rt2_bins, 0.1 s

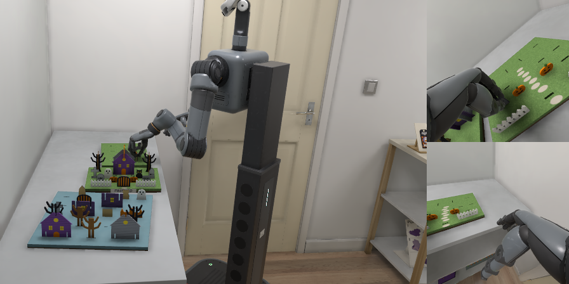R 430 -110 77, -10 52 -85, 99 2 -10, 96, tips 17 -13 122, 29 106 123, 6 107 125, -18 107 121. L 420 202 51, 7 5 -100, -74 -67 -9, 3, tips 17 -35 123, 24 -55 125, 6 -54 125, -14 -43 57. Base. Camera -811 1639 764, 47 -82 -32, -85 -52 9

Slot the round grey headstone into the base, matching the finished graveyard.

0 128 128 128 128 128 128 0 128 128 128 128 128 128 128 128 128 128 128 128 128 129 134 128 128 128 200 128 133 128 128 125 127 128 123 128 128 128 131 128 128 128
